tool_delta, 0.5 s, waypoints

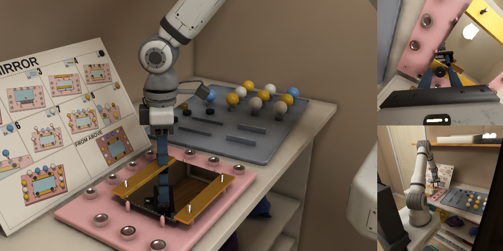R -56 415 761, 0 100 0, 9 0 -100, 39. Base. Camera 475, 0 41 91, 100 0 0

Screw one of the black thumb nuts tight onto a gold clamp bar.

R500500501500500478495 B500500500
